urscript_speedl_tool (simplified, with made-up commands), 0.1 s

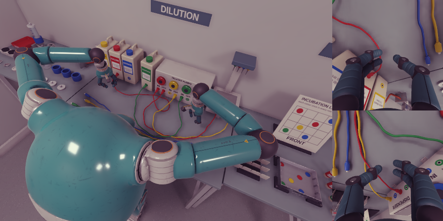R 214 690 539, 12 98 14, -26 -11 96, 24, tips 0 -21 146, 12 20 147, -12 19 147. L -297 689 764, 3 98 19, -89 12 -44, 24, tips 0 21 145, 12 -20 147, -12 -20 147. Base. Camera 784, 6 76 64, 100 -8 0

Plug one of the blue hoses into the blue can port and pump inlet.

right: speedl(in_tool([-0.059, -0.155, -0.006, 0.19, 0.00, 0.74]), a=5)
right: rq_move(207)
right: set_thumb([0.000, 0.000, 0.000])
right: set_index([0.000, 0.000, 0.000])
right: set_middle([0.000, 0.000, 0.000])
left: speedl(in_tool([-0.087, 0.166, -0.003, -0.18, -0.06, -0.90]), a=5)
left: rq_move(207)
left: set_thumb([0.000, 0.000, 0.000])
left: set_index([0.000, 0.000, 0.000])
left: set_middle([0.000, 0.000, 0.000])
set_base([0.000, 0.000, 0.00])
